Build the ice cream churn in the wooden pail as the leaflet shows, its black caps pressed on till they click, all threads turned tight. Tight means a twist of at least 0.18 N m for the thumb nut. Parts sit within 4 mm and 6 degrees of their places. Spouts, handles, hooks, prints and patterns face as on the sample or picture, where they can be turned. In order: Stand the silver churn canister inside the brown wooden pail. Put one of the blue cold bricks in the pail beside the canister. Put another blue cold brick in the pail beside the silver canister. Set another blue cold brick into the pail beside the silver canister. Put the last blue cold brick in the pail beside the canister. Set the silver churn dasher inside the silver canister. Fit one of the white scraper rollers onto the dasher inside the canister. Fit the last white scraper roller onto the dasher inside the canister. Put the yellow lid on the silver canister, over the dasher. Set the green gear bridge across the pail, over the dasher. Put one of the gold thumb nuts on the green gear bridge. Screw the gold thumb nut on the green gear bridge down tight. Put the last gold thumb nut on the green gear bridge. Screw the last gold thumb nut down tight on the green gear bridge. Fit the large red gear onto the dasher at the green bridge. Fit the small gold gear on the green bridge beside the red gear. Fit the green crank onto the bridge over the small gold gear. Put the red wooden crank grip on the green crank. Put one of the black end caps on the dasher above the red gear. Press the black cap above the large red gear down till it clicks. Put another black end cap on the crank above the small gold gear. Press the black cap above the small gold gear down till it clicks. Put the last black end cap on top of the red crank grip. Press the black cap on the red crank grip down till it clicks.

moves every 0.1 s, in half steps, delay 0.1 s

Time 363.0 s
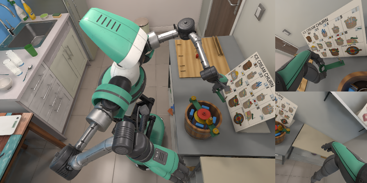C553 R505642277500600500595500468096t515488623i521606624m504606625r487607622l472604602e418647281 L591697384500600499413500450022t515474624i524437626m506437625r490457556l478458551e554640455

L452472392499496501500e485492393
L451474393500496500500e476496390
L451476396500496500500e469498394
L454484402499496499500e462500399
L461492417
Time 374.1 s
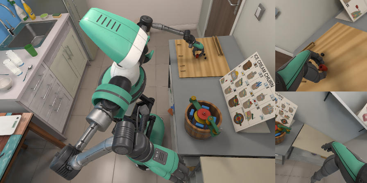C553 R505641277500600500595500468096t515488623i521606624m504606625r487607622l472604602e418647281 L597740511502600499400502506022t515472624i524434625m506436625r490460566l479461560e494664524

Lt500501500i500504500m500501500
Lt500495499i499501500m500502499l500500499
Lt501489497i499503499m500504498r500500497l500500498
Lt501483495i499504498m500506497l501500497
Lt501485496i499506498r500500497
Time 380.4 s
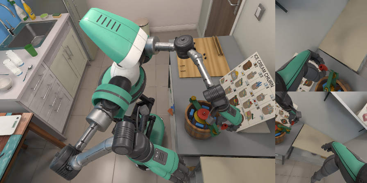C553 R505642277500600500595500468096t515488623i521606624m504606625r487607622l472604602e418647281 L579681324499600506411496545017t516470624i524436625m506439625r490457556l478458551e544638416

L496512501499500499500
L499512501
hold
L501504501
Lt500486496m499507497
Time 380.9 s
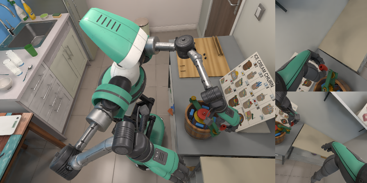C553 R505642277500600500595500468096t515488623i521606624m504606625r487607622l472604602e418647281 L578683324499600506411497545017t516470624i524436625m506439625r490457556l478458551e545639417

hold
hold
L499502501
L499508501
L499516501
L499524501e506518500
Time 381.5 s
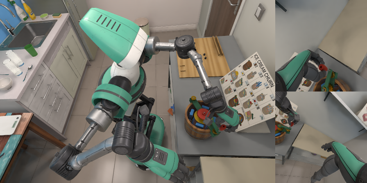C553 R505642277500600500595500468096t515488623i521606624m504606625r487607622l472604602e418647281 L578684324499600506411497545017t515470624i524436625m505439625r490457556l478458551e545640417

L499528501e508530500
L500528503
L500526503
L499518501
L499512501
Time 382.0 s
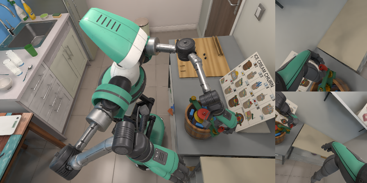C553 R505642277500600500595500468096t515488623i521606624m504606625r487607622l472604602e417647281 L578691324499600506411497545017t515470624i524436625m505439625r490457556l478458551e547645418

L499508501
hold
L500502500
hold
hold
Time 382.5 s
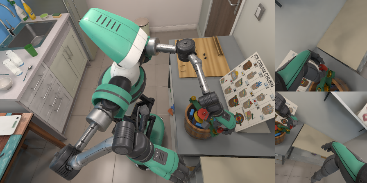C553 R505642277500600500595500468096t515488623i521606624m504606625r487607622l472604602e417647281 L578693325499600506411497545017t515470624i524436625m505439625r490457556l478458551e547646418

hold
Lt500493498i500503499m500503499
Lt500499500i500501500m500501500
Lt500501500i500499500m500499500
Lt500501500i500498500m500498500
Lt500502500i500497500m500498500
Lt500502500i500497500m500497500
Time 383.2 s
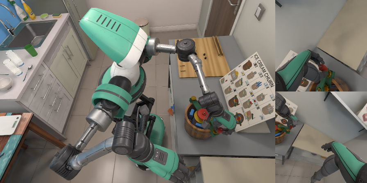C553 R505642277500600500595500468096t515488623i521606624m504606625r487607622l472604602e417647281 L578693325499600506411497545021t515472625i524435625m505437626r490457556l478458551e547646418

Lt500506500i500495500m500493500r500501504l501502502
Lt500505500l500501502
Lt500503500m501495500r500502507l501502505
Ll500501503
Lr500499503l501502504
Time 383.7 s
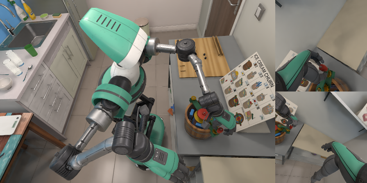C553 R505642277500600500595500468096t515488623i521606624m504606625r487607622l472604602e417647281 L578693325499600506411497545032t515477624i524429625m506430626r490458560l478460553e547646418

Lr500500502l501501503
L499494501r500500502
L499480501l500500502
L500458506500498500500t500497499i499501500m500502499r500501501
L504436513500494500500t501493499i499503500m500504499r500501500l500499500
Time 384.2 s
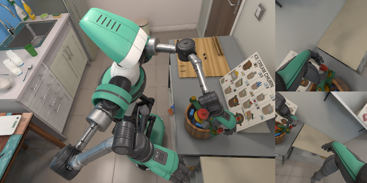C553 R505642277500600500595500468096t515488623i521606624m504606625r487607622l472604602e417647281 L578692325499600506411497545033t515477625i524429625m506429626r490459565l479461558e547645418

L509444539500486500500t500498500i499500500m500501500r500501501l500500501
L516482575500474500500t500495499i500502499m500503499r500500499l500499500e520478554
L522518603500464500500t500503500i501500500m500499500r500500501l500500501
L527532613500460500500
L525530614500460500500t500504501i500500501
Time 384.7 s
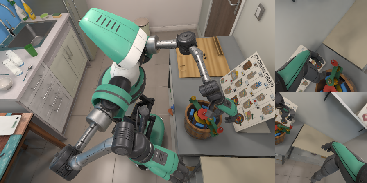C553 R505642277500600500595500468096t515488623i521606624m504606625r487607622l472604602e418647281 L580684337499600505405497531025t515472623i524431625m506432625r490460565l478461559e550640428

L524532613500460500500
L523532611500460500500e514506578
L523532611500460500500e509508573
L524530613500460500500e505508575
L524534613500460500500e502514575
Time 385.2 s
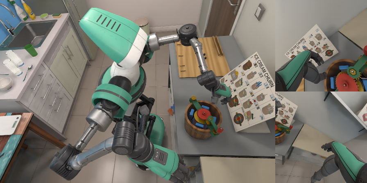C553 R505641277500600500595500468096t515488623i521606624m504606625r487607622l472604602e417647281 L586692365498600503400498497030t515476624i524431626m506431625r490460566l478461560e555642448

L525532611500460500500e498512571
L524532613503460500500
L524530613503460500500
L523532611500460500500
L524530610500460500500e484512568
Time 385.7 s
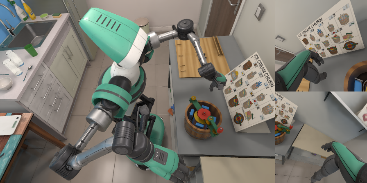C553 R505642277500600500595500468096t515488623i521606624m504606625r487607622l472604602e417647281 L591700394497600502407498463030t515476624i524431626m506431625r490460566l478461560e554646467

L523530611500460500500
L523530611501460499500
L523532611501462499500
L524530610501462499500
L524530610501460499500e474512553
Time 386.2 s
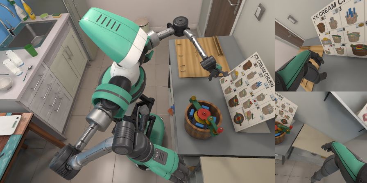C553 R505642277500600500595500468096t515488623i521606624m504606625r487607622l472604602e417647281 L597708421497600500425498434030t515476624i524431626m506431625r490460566l478461560e549651483

L524530610501460499500e474510547
L524530610501460499500e472510546
L521528610501460499500e475510537
L521530610500460500500
L523530611501460499500
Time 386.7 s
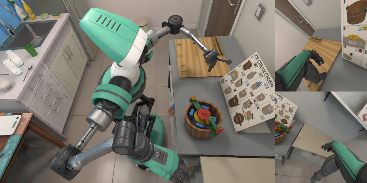C553 R505642277500600500595500468096t515488623i521606624m504606625r487607622l472604602e417647281 L602716449498600500452499412030t515476624i524431626m506431625r490460566l478461560e542654495

L524532610501462499500
L522530609501462499500
L522528609500460497500
L522530609500460497500
L524532610501460499500e497506503
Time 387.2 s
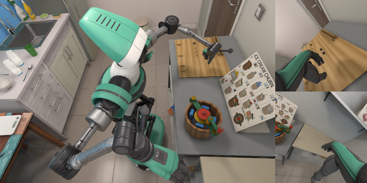C553 R506642277500600500595500468096t515488623i521606624m504606625r487607622l472604602e417646281 L608723477499600499485499401030t515476624i524431626m506431625r490460566l478461560e537658501

L521534604501464499500e503504497
L519534595501466499500
L515534576501472499500
L512534554501480499500
L506528531501490499500
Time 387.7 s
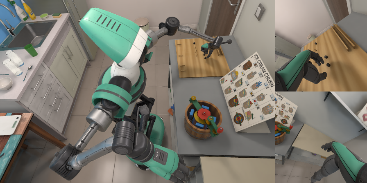C553 R506641277500600500595500468096t515488623i521606624m504606625r487607622l472604602e417647281 L612732502500600500516500401030t515476624i524431626m506431625r490460566l478461560e538660500

L504518513
L501508504
hold
hold
hold
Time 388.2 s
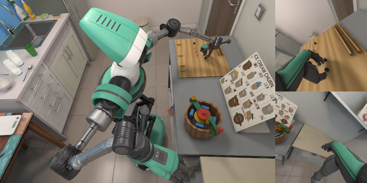C553 R505642277500600500595500468096t515488623i521606624m504606625r487607622l472604602e417647281 L613736506500600500520500402030t515476624i524431626m506431625r490460566l478461560e539662498

L499500499500498500500
hold
hold
hold
L500504500
L500508500
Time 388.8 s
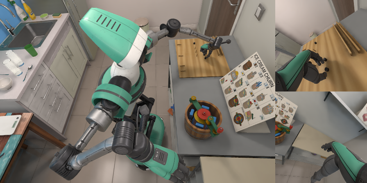C553 R505642277500600500595500468096t515488623i521606624m504606625r487607622l472604602e417647281 L613736506500600500521500402030t515476624i524431626m506431625r490460566l478461560e539662498

L500514500
L501518499
L501522499
L500522500
L499518501
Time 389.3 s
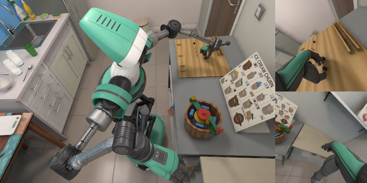C553 R505642277500600500595500468096t515488623i521606624m504606625r487607622l472604602e417647281 L614741506500600500521500402030t515476624i524431626m506431625r490460566l478461560e540664497

L500512500
hold
L499504499
hold
hold
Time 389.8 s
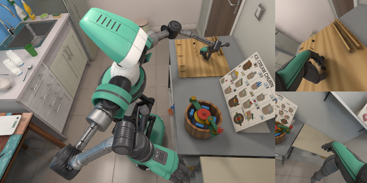C553 R505641277500600500595500468096t515488623i521606624m504606625r487607622l472604602e417647281 L613743506500600500521500402030t515476624i524431626m506431625r490460566l478461560e541665496

hold
Lt500494500i500506500m500504501
hold
Li500506500m500505500
Lt500495500i500506500m500506500
Li500506500m500506500
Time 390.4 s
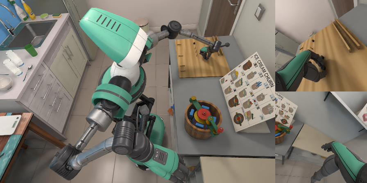C553 R505642277500600500595500468096t515488623i521606624m504606625r487607622l472604602e417647281 L613743506500600500521500402019t515470624i524437626m506435626r490460566l478461560e541665496

Lt500496500i500507500m500506500
Lt500495500i500507500m500506500
Lt500500499i500502499m500506499
Lm500506500
Lt500493498i499506498m500502499
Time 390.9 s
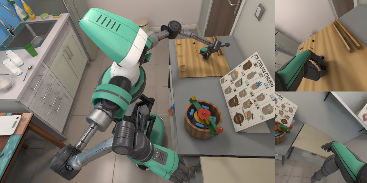C553 R505642277500600500595500468096t515488623i521606624m504606625r487607622l472604602e417647281 L613743506500600500521500402010t515469625i524444626m507444626r490460566l478461560e541665496

Lt501487497i499508498m500502498r500500498l501500498
Lt501485496m499502497r500500497
Lt502487497i498507498m499504498l501500497
Lr500500497l501500497
Li497508497m500505498r500500497
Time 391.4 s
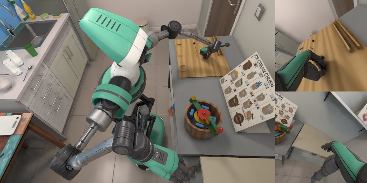C553 R505642277500600500595500468096t515488623i521606624m504606625r487607622l472604602e417647281 L613743506500600500521500402007t514466624i525444626m506444625r490460564l479461557e541665496

hold
Lr500500497l500500498
hold
hold
L500486500r500499497l500499498
L499470496
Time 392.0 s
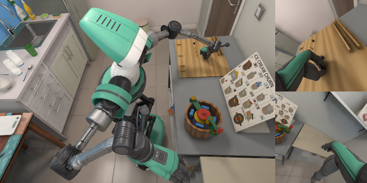C553 R505642277500600500595500468096t515488623i521606624m504606625r487607622l472604602e417647281 L613743506500600500521500402007t514466625i524444626m506444625r490460559l479461554e541665496

L494448477499508499500
L487434459500516500500
L479434432500526500500t503488497r499499499l500499499
L472444414500534500500t504486496i498509497m500505498e482474521
L468458401500538500500t504485495m500506497r499499499
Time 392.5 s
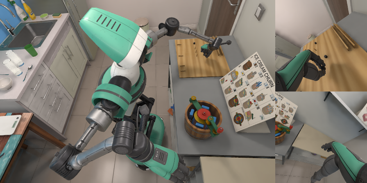C553 R505641277500600500595500468096t515488623i521606624m504606625r487607622l472604602e417647281 L611731498501600500511500401007t514467625i524444626m506444625r490459557l479460552e537660501

L469466400500538500500t504483494i498510496r500498499l500499499
L468474399500538503500t503484495i498511496
L469476400499538501500
L468476399499538501500
L468474399500538500500e513488487
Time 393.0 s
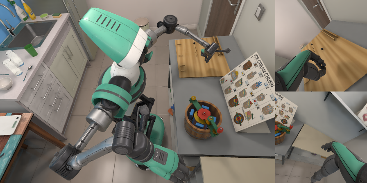C553 R505642277500600500595500468096t515488623i521606624m504606625r487607622l472604602e417647281 L604723473500600500478500402006t515466625i525444626m507444625r490457556l478458550e535657503

L468474399500540500500e518486479
L469476400499540501500e520486477
L471474399499538501500
L469478400499538501500
L469474400500538500500
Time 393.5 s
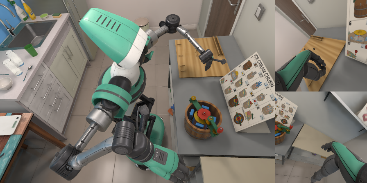C553 R505642277500600500595500468096t515488623i521606624m504606625r487607622l472604602e418647281 L596717447500600500447500415006t515466625i525445626m507444625r490457556l478458550e540655498

L468476399500538500500
L468474399500538500500e528484454
L468474399499540501500e526482453
L468474399499540501500e525478449
L468478399499538501500
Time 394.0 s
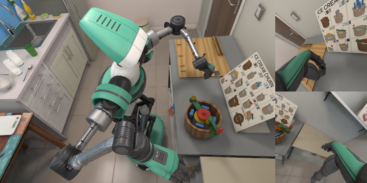C553 R505641277500600500595500468096t515488623i521606624m504606625r487607622l472604602e417647281 L588710422501600500422500438006t515466625i525445626m507444625r490457556l478458550e547651487

L471474399500538500500
L469476400500538500500
L468474399500540500500e519486438
L468474399497538500500e515482436
L468474399497538500500e512484436
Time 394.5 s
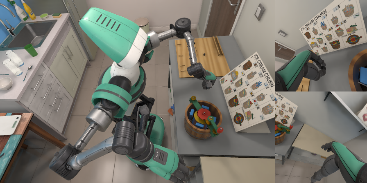C553 R505641277500600500595500468096t515488623i521606624m504606625r487607622l472604602e417647281 L581704396500600500405500467006t515466625i525445626m507444625r490457556l478458550e553648472

L468472399499538499500e509486436
L468476399500540500500e506486433
L469478400500538500500
L469482403499536501500
L472488411497534500500
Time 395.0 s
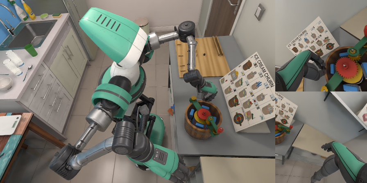C553 R505641277500600500595500468096t515488623i521606624m504606625r487607622l472604602e417647281 L573698370500600500400500500006t515466625i525445626m507444625r490457556l478458550e555644455

L478500431497528500500t504484495i496511496
L485510452499520499500
L493512476
L497508492
L500504500
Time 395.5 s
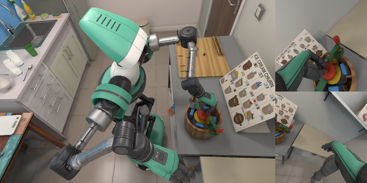C553 R505642277500600500595500468096t515488623i521606624m504606625r487607622l472604602e417647281 L568698355500600500402501521007t516466625i524444626m507444625r490457556l478458550e555645445

hold
hold
hold
hold
L500500503497500500500
L499502504493500501500e502498516
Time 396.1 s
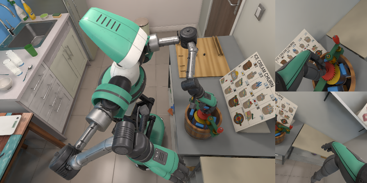C553 R505642277500600500595500468096t515488623i521606624m504606625r487607622l472604602e417647281 L568699354501600499402501521007t516466625i524444626m507444625r490457556l478458550e555646445

L500506506492500500500
L500510506494500500500
L500510503494500500500
L500512503
L501512501497500500500
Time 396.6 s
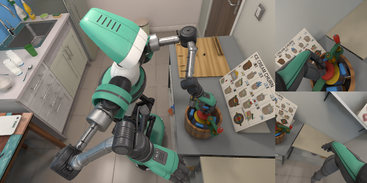C553 R505641277500600500595500468096t515488623i521606624m504606625r487607622l472604602e418647281 L568701355500600493402502521007t516466625i524444626m507444625r490457556l478458550e556647448

L500510500
L500506500t502484495m499505498
L500504500
hold
L500500500
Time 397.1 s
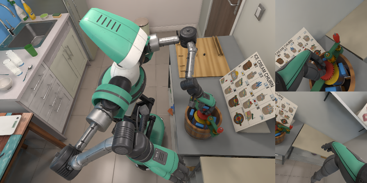C553 R505641277500600500595500468096t515488623i521606624m504606625r487607622l472604602e418647281 L568702355500600492402502521007t515466625i524444626m506445625r490457556l478458550e556648448

hold
hold
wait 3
Lt502486496i498510497m500504499
Lt501494499i499504499m500502500
Lt500501500i500499500m500499500
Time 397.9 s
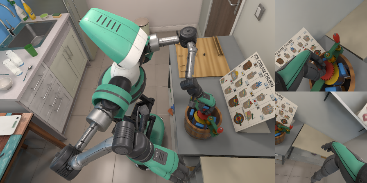C553 R505641277500600500595500468096t515488623i521606624m504606625r487607622l472604602e418647281 L568702355500600493402502521007t515466625i524444627m506444625r490457556l478458550e556648448

Lt500501500
Lt500501499i500498499m500498499
Lt500502500i499498500m500497500
Lt500504500i500495500m500495500
Li499493499m500495500r500501502l500501501
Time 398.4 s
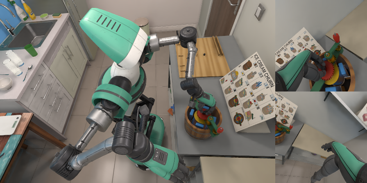C553 R505642277500600500595500468096t515488623i521606624m504606625r487607622l472604602e418647281 L568702355500600493402502521012t514469625i524442626m506442625r490457556l478458550e556648448

Lt501501500i500496499r500502506l501502505
Lt501498499r500502505l501503505
Lt500498500r500502504l501501506
Li500501500r500502504l500501504
Ll500500503
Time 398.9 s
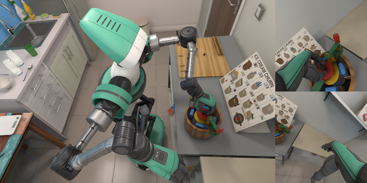C553 R505642277500600500595500468096t515488623i521606624m504606625r487607622l472604602e418647281 L568702355500600493402502521018t515470624i524436626m506437625r490459561l479461556e556648448

L497494500506500500500r500500502
L496488499511500500500r500499502l500500501
L497484497511500500500
L499486499
L500490500r500500501
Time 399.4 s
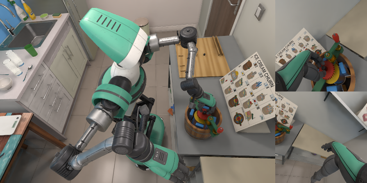C553 R505641277500600500595500468096t515488623i521606624m504606625r487607622l472604602e418647281 L568701355500600498402501521017t515470625i523437625m506437625r490460565l478461559e555646446

hold
hold
Lt500497500i500502500m500501500
Lt500494500i500505500m500504500
Lt500494500i500505500
